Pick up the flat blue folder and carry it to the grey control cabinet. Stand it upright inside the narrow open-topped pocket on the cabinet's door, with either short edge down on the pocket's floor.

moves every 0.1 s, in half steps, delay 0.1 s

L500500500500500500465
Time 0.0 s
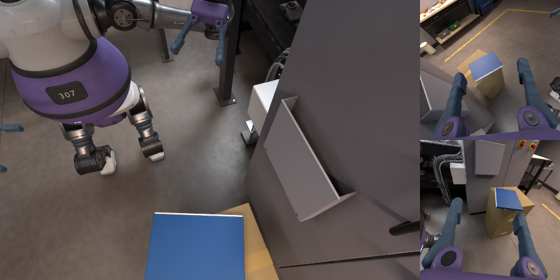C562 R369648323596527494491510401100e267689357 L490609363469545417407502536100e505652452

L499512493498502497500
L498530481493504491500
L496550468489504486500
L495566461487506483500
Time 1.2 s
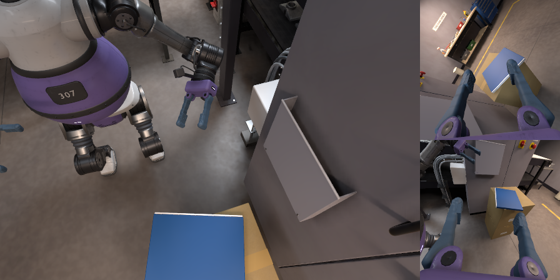C562 R369648323596527494491510401100e267689357 L483655338476528407423554536065e480688452

L476594463481498472500
L473594462482496473500
L470594465482494471500
L469594466484492469500
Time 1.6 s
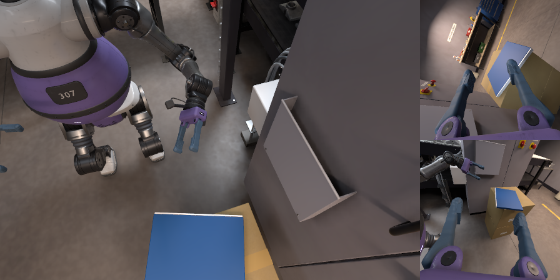C562 R369648323596527494491510401100e267689357 L477677330484518403437573524065e465697454

L466592466484490469500
L463590465485488471500
L462584467487484470500
L462580467488482469500
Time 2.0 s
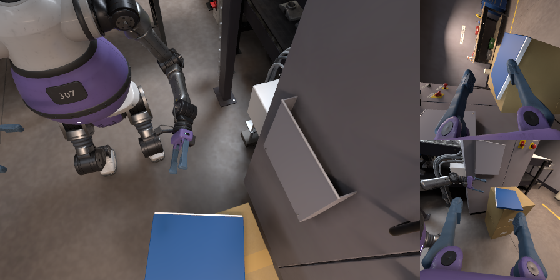C562 R369648323596527494491510401100e267689357 L469696322496509400454588510065e452703454

L460576465490482470500
L460570465491480472500
L463564465491478472500
L463556463491478472500
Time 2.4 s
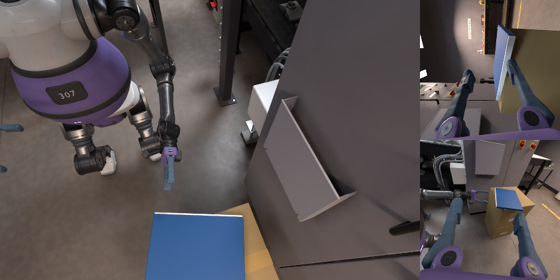C562 R369648323596527494491510401100e267689357 L461712314513500401475597497065e444706448

L465550458492478473500
L468544452492476473500
L474534440490476475500
L481524426491480479500
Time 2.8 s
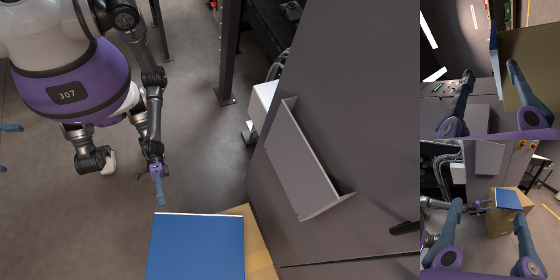C562 R369648323596527494491510401100e267689357 L453722303529488405498599487065e435708433

L494512426493486485500
L505506438497492492500
L512502453500496497500
L512500466
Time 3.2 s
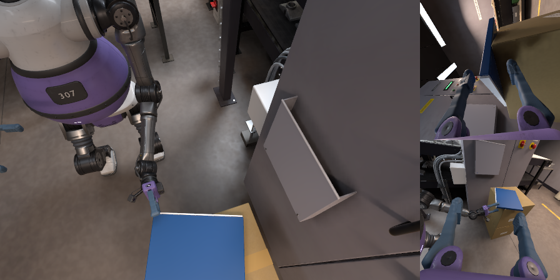C562 R369648323596527494491510401100e267689357 L454724289535482408507598483065e434706415

L510500480
L504502492
hold
hold
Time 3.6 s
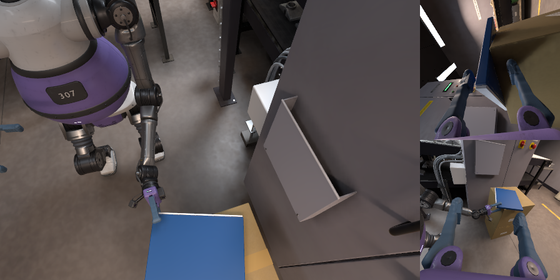C562 R369648323596527494491510401100e267689357 L455724286535482408507598483065e435705412

L500500500501500502460
L500498500500500500460
L500494500500500500460
L501480502
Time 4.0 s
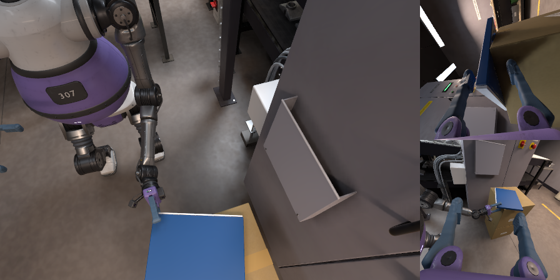C562 R369648323596527494491510401100e267689357 L455723286535483408506598484046e435705412

L502468506500504500460
L505468516500514500475
L508474527499522498500
L509482531497528500500
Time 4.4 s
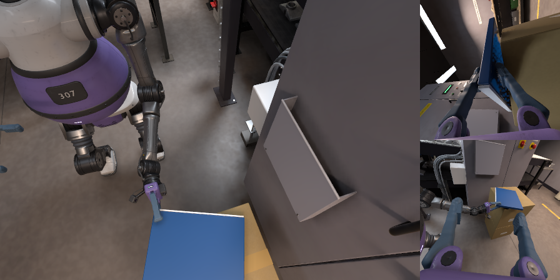C562 R369648323596527494491510401100e267689357 L456718290526484405504599484020e440706420

L513490533496530498500
L516492531495528496500
L516494528496528495500
L518494527496528495500
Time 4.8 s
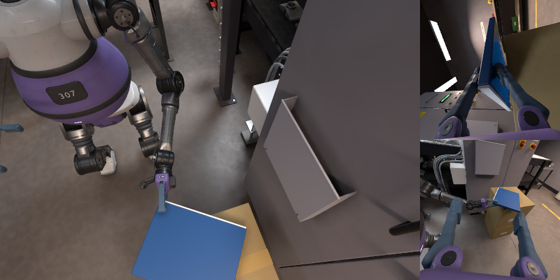C562 R369648323596527494491510401100e267689357 L458717296503484401499599484020e462701427

L520498525495526496500
L519508521496522498500
L517520515496516498500
L509526508496510498500
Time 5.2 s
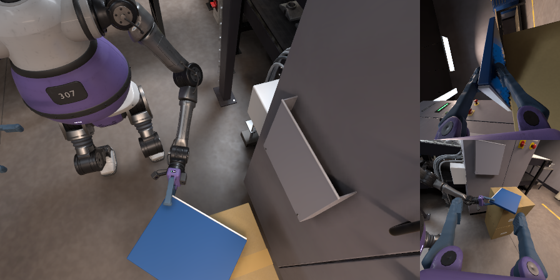C562 R369648323596527494491510401100e267689357 L462719301486483403497598483020e477692426

L502526503
L500518500
hold
hold
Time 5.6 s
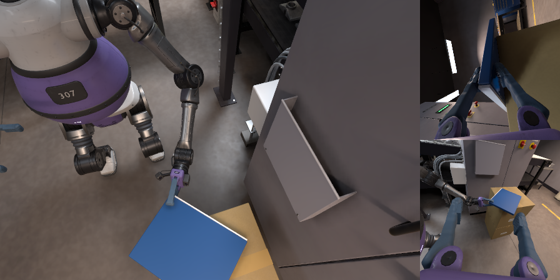C562 R369648323596527494491510401100e267689357 L462722302484482403498598482019e477692424

L500504500501500502500
hold
hold
hold
hold
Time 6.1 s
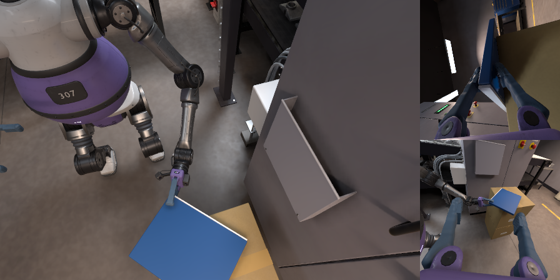C562 R369648323596527494491510401100e267689357 L462723302484482403497598483019e477692424

L500504500500500500535
hold
hold
hold
